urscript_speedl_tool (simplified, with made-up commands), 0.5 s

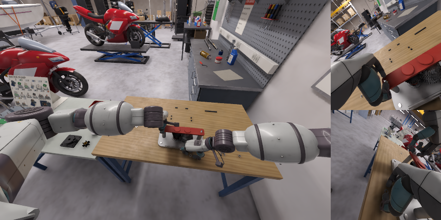R 153 671 290, 0 100 1, -91 -1 41, 12, tips 25 35 133, 26 81 135, 9 54 93. L -13 560 419, 1 100 0, -11 0 -99, 9, tips 24 -38 133, 26 -79 135, 8 -55 92. Base. Camera 671, 0 70 72, 100 0 0

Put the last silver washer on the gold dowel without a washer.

right: speedl(in_tool([0.000, 0.000, 0.000, 0.00, 0.00, 0.00]), a=5)
right: rq_move(249)
right: set_thumb([-0.001, 0.008, -0.001])
right: set_index([0.002, -0.016, -0.004])
right: set_middle([0.000, 0.000, 0.000])
left: speedl(in_tool([-0.179, -0.048, 0.044, 0.00, -0.01, 0.27]), a=5)
left: rq_move(232)
left: set_thumb([0.000, 0.000, 0.000])
left: set_index([0.000, 0.000, 0.000])
left: set_middle([0.000, 0.000, 0.000])
set_base([0.000, 0.000, 0.000])
